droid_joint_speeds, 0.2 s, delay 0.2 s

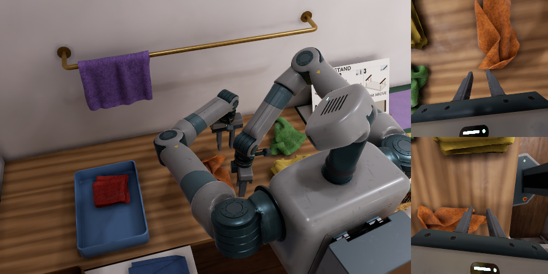R joints 94 7 -126 116 -104 56 -138, 430 3 879, 0 0 -100, -94 34 1, 40. L joints 71 6 -87 70 72 -85 55, 652 -40 883, 0 0 -100, 18 98 0, 39. Torso joints 808. Base. Camera -296 489 2099, 62 -29 -73, -42 -91 0

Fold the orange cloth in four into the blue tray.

[0.00, -0.14, -0.10, -0.09, -0.18, -0.01, -0.37, 0.69, -0.07, -0.03, -0.01, -0.04, -0.09, -0.04, 0.44, 0.69, 0.000, 0.000, 0.000, 0.00]
